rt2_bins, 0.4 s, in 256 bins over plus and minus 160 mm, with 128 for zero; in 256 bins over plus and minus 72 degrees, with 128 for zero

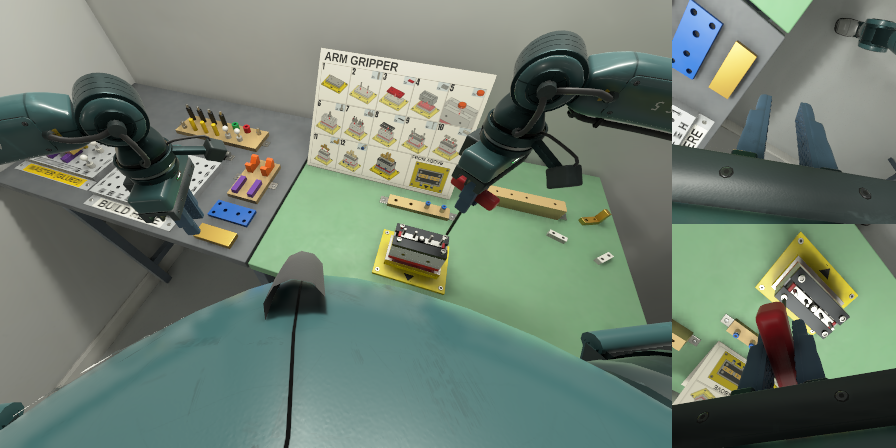R 366 -261 214, 0 -1 -100, -51 86 0, 17. L 399 211 182, 0 0 -100, -100 -1 0, 24. Base. Head -6 55. Camera 101 -8 559, 57 -6 -82, -11 -99 0

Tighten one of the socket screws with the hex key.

0 128 128 118 128 129 129 255 128 128 128 128 128 128 199 128 128 128 128 128
